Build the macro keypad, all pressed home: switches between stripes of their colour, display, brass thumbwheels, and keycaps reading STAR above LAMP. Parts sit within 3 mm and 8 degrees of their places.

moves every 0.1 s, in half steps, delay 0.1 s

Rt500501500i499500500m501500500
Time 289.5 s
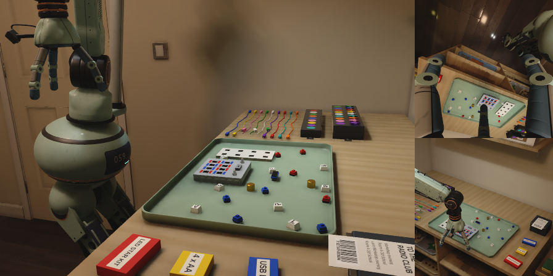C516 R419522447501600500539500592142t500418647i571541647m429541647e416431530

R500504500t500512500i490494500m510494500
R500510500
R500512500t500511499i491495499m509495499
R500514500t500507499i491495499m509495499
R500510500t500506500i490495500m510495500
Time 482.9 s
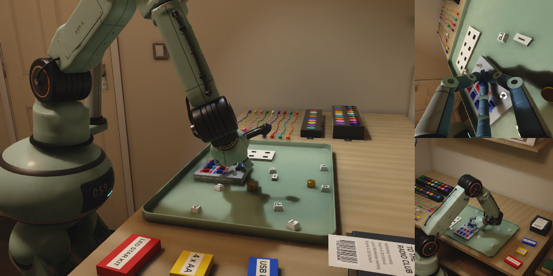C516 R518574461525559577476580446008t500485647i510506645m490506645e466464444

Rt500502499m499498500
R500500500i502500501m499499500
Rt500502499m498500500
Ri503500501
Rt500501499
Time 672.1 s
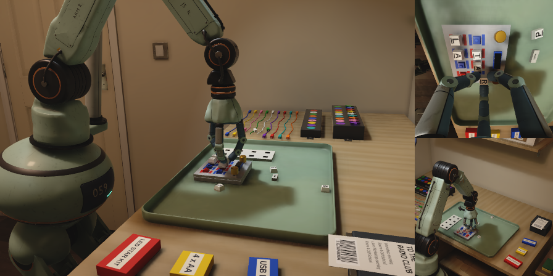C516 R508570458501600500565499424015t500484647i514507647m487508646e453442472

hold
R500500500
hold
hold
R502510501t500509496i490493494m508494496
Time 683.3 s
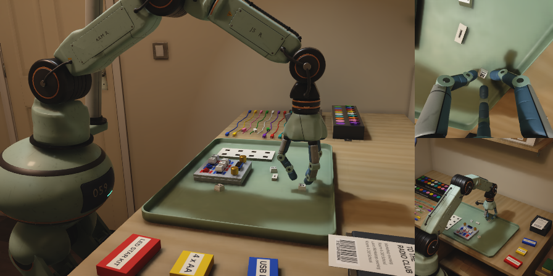C516 R554577437501600500594500466027t500478647i519511646m481511647e481472461

hold
R500500500500500500500
hold
hold
hold
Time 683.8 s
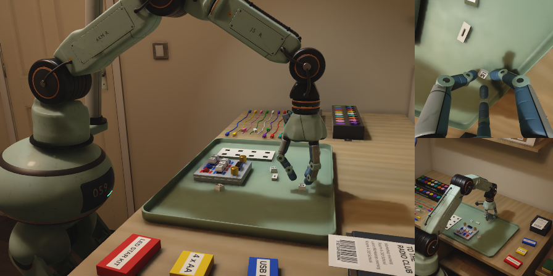C516 R554577437500600500595500470027t500478647i519511646m481511647e481472461

R500510497500502500500
R501520496
R501522496500502500500
R501520498
R500516500
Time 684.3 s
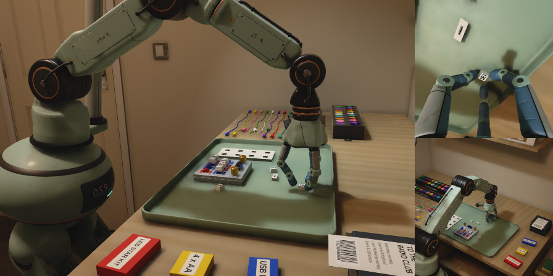C516 R554580437500600500595500469027t500478647i519511646m481511647e482474460

R500510500t500506499i496498500m504497500
hold
Ri496497500
Rt500505500i496497500m505498500
Rt500499500i499500500m505498500
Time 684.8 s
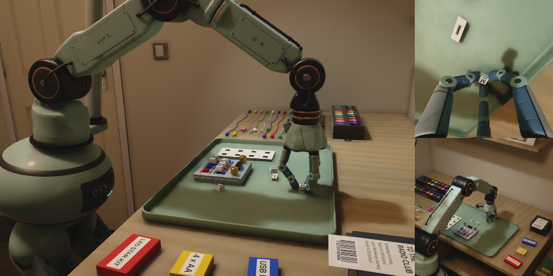C516 R554582437500600500595500469019t500483646i516509647m484509647e482475460

Rm505498500
Rt500502499i497498499m502499499
Rt500507498i492496497m505497497
Rt500508498i491495496m506496496
Rm507496496
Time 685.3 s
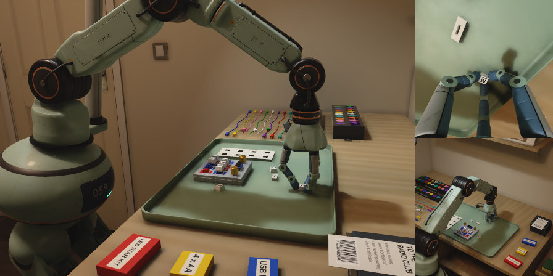C516 R554582437500600500595500469016t500484646i515509647m487507647e482475460

R500500500
R500496500
R500486500
R499462502
R495444503500496500500
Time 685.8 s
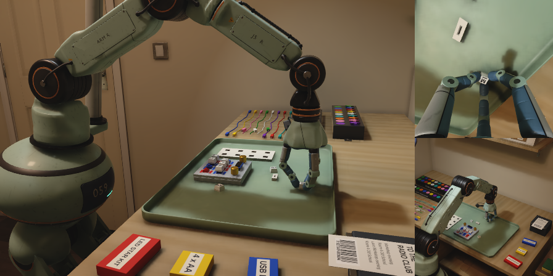C516 R554580437500600500595500469015t500485647i515509647m488507646e482475460

R478450511500482500500
R459466521500466500500t500504498i494496497m504498498
R433482538499446502500
R408494549499426502500i493496497
R395500556502414501500t500505498m505498498
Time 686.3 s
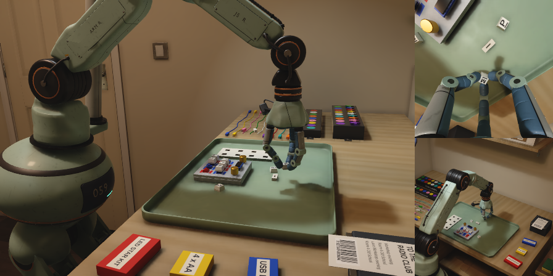C516 R542570443501600500600499501015t500485647i515509647m488508646e474461464

R388500561502408501500i492496496m506497497
R387500563500406503500t500506497i491495496
R388500561500408503500
R398502556500416503500
R412504547500428503500i492495496m507497497
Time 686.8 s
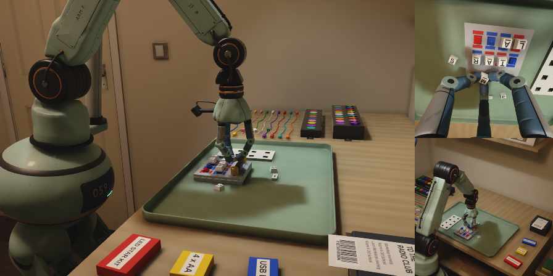C516 R512570460501600500564500577015t500485646i515509647m488508646e456444472

R439506533502450501500
R464504519502470501500
R484502510500486503500
hold
R501500498500500500500
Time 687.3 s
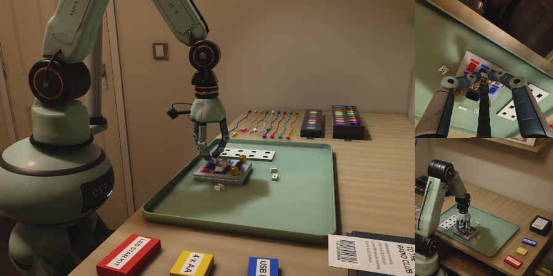C516 R499571467500600500534500594015t500485646i515509647m488508646e448438475

R501500498
hold
hold
R500502497500508500500t500508497i488494494m510496496
R501504496500514500500t500508496i487493493m510495495
R501504496500514500500
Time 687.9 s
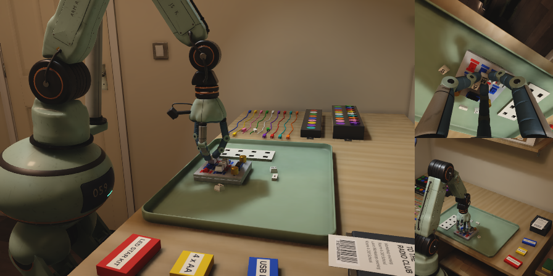C516 R500571467500600500536500593015t500486646i515509647m488508646e448438475

R500506497500512500500i487493493
R500510500m510495494
R500514500
R500512500
R500508500t500506497i489494495m508497496
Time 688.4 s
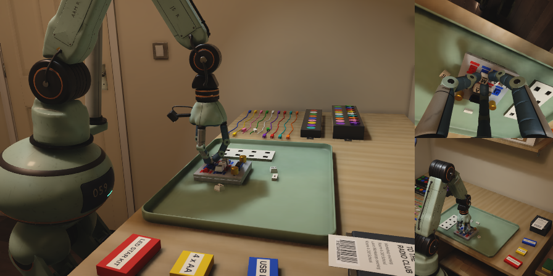C516 R500573466500600500544500590014t500486646i515509647m488508646e450440474

R500506500t500505498i491495496m507498498
R500506500t500504498i493496497m505498498
Rt500501499i497499499m502499499
Rt500499500i501500500m499500500
Rt500497500i502501500m497501500
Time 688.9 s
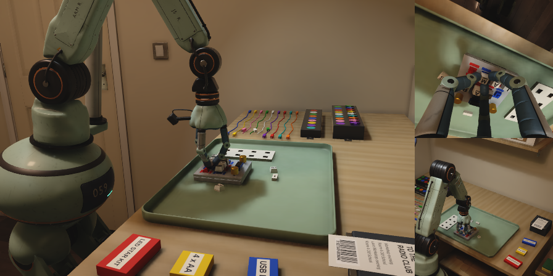C516 R500575466500600500544500590015t500486646i515510647m488508647e451440474

Rt500496500i503502499m496502499
R500502500
Ri502502500
Rt500499500i501500500
Rm497501501
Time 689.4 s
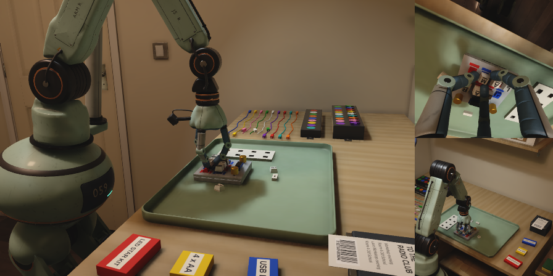C516 R500575466500600500544500590023t500481646i518512646m485510645e451440474

R500496500
R500492500
R498484499m498501501
R498478499t500504501i496497500m502498501
R500482500
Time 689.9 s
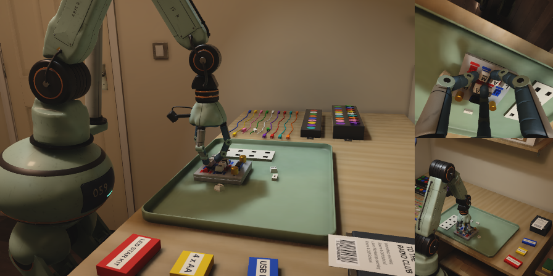C516 R500572466500600500544500590025t500481646i519511647m483511646e450439474

R500490500t500504500i496497500m504497500
Rt500505500i496497500m505497500
R500500500t500505500i496497500m505497500
R500504500t500505500i495498500m504497500
R500510500t500505500i495498500m505497500
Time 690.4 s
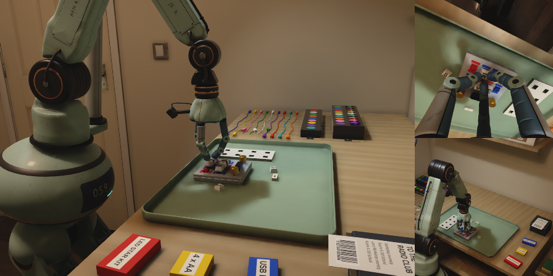C516 R499571466500600500544500590010t500488647i513507647m488507647e448438475

R500512500t500505500i495498500m505497500
R500510500t500505500i495497500m505497500
R500510500t500504500i496497500
R500516500i496497500m501500499
R500520500t500503498i497498498m506497497
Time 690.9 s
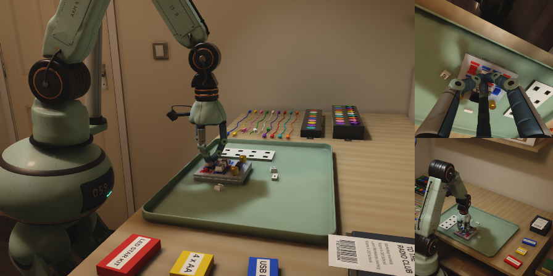C516 R499572466500600500544500590001t500493647i508505647m491505648e449439474

R500522500t500506496i493496496m510495494
R501524498t500510495i489494494m514493492
Rt500510495i489494494m515492492
hold
hold
R499504502
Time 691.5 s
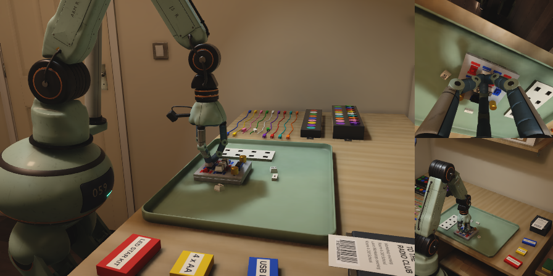C516 R500573466501600500544500590000t500494647i505504645m491505648e450439474

R502490501502502501500
R512484502502506501500t500503497i497497497m508496494
R527486502500512500500t500492499i506503500m496502498
R560492503500522500500t500485500i512507501m488507499
R590496501500532500500t500486501i512507502
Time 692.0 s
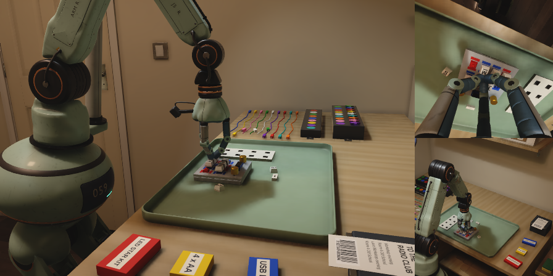C516 R503570466500600500549500587000t500492646i507504645m493504646e449439475

R611500500500542500500m490506501
R621504501500546500500
R615516501500544500500
R600530501498538499500
R568532502500528497500
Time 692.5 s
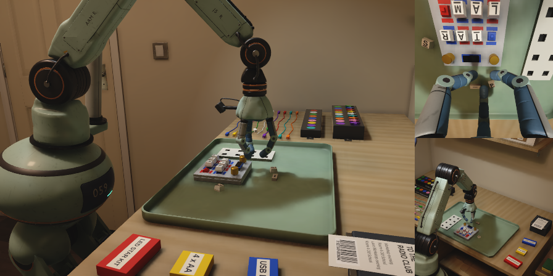C516 R532571466499600500578501563027t500478647i518511647m481511646e467452474

R541524500500516497500
R518514500500506497500
hold
hold
R500498500500500500500
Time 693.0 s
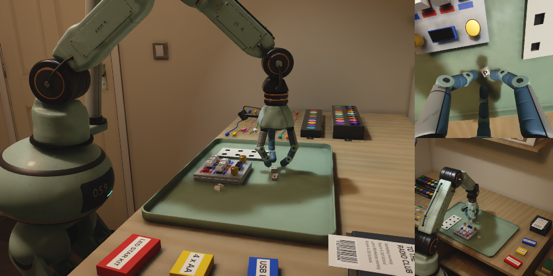C516 R543577466500600500586500551027t500478647i519511647m481511647e475460474

hold
hold
R497510503500508500500
R498520506500514500500
R499522504500512500500
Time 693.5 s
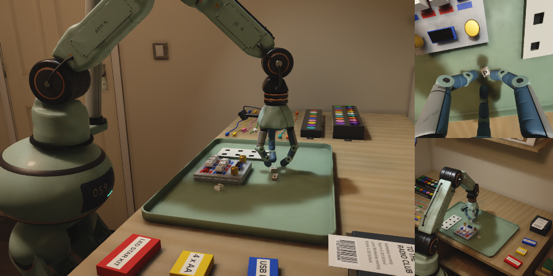C516 R542577466500600500587500549027t500478647i519511647m481511647e475460474

R500520503
R500516500
R500510500t500506500i495497500m504498500
hold
Rt500506500m504498500
